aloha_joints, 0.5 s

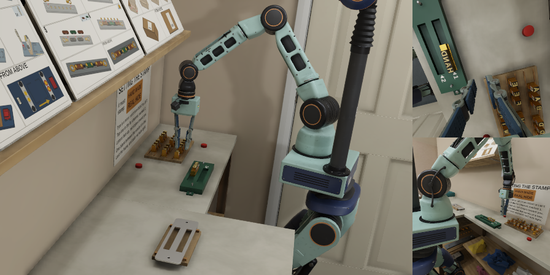R joints 19 35 37 104 -27 50 108, 505 80 914, -1 0 -100, 98 22 -1, 24. Torso joints 346. Base. Camera -293 1864 1665, 34 -87 -35, -91 -40 10
[0.325, 0.614, 0.641, 1.822, -0.467, 0.869, 1.891, 0.17, 0.346, 0.000, 0.000, 0.000]

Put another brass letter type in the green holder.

[0.342, 0.692, 0.600, 1.733, -0.491, 0.866, 1.824, 0.17, 0.346, 0.000, 0.000, 0.000]
